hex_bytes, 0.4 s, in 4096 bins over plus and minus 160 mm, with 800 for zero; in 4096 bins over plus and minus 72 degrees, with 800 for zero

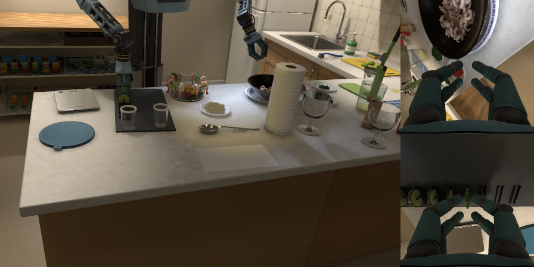R -281 580 1423, 0 100 1, 22 1 -97, 14, tips 18 -15 131, 19 15 131, -19 15 131, -19 -15 131. L 375 495 1850, 49 81 -32, -66 58 47, 15, tips 19 16 131, 19 -15 131, -19 -16 131, -19 15 131. Base. Camera 1570, 4 47 88, 100 -9 0

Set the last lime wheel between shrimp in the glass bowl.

7F981097C7F17F5801DF1800800800800800800800800800800800800800800800800800800DE5800800800800800800800800800800800800800800800
